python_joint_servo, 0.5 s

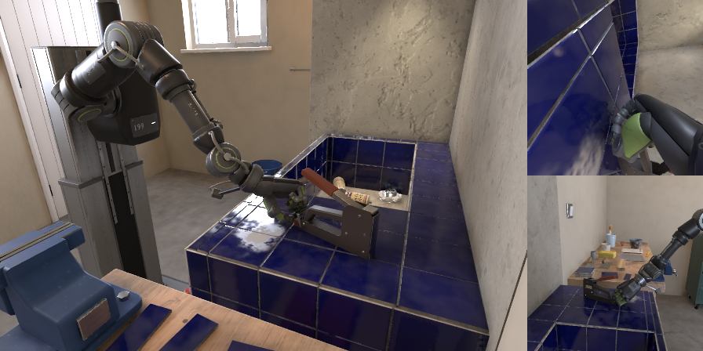R joints 125 0 0 90 -55 26 -18, 629 -94 7, 60 -23 -77, 40 91 4, 0, tips 18 43 97, 22 56 95, 6 50 66, -12 46 60, -26 44 54. Torso joints 722. Camera 845 -695 364, -41 84 -36, 90 43 -3
arm.servo_j([2.176, 0.006, 0.006, 1.570, -0.955, 0.462, -0.307])
arm.gripper.move(0.000)
arm.move_thumb(0.018, 0.043, 0.097)
arm.move_index(0.022, 0.056, 0.095)
arm.move_middle(0.006, 0.050, 0.066)
arm.move_ring(-0.012, 0.046, 0.060)
arm.move_little(-0.026, 0.044, 0.054)
torso.move(0.722)

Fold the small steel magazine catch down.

arm.servo_j([2.243, -0.154, -0.080, 1.704, -0.589, 0.657, -0.599])
arm.move_thumb(0.019, 0.045, 0.096)
arm.move_index(0.022, 0.055, 0.094)
